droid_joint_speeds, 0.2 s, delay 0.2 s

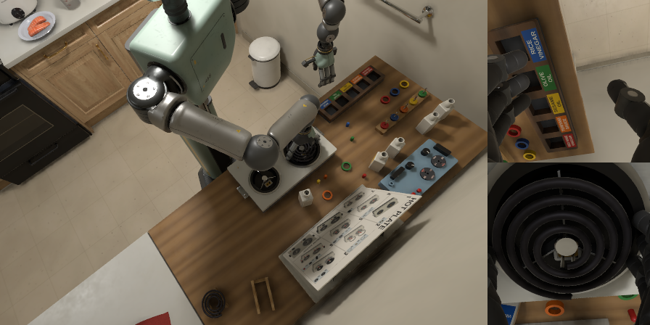R joints 82 4 -111 89 -68 -10 110, 449 36 92, 3 1 -100, 41 91 2, 126, tips 0 -79 143, 23 64 147, 0 72 147, -23 64 147. L joints 96 70 -112 124 -75 -8 102, 393 344 185, 0 0 -100, -75 66 0, 73, tips 0 46 145, 23 -45 147, 0 -45 147, -23 -45 147. Torso joints 915. Base. Camera 615 -493 1204, -29 29 -91, 87 47 -13

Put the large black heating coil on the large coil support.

[-0.01, -0.01, 0.00, -0.02, 0.01, 0.00, -0.02, 0.05, 0.000, -0.058, -0.021, 0.000, 0.038, -0.004, 0.000, 0.026, -0.007, 0.000, 0.037, -0.007, 0.00, 0.00, 0.00, 0.00, 0.00, 0.00, 0.00, 0.41, 0.000, 0.000, 0.000, 0.000, 0.000, 0.000, 0.000, 0.000, 0.000, 0.000, 0.000, 0.000, 0.000, 0.000, 0.000, 0.00]
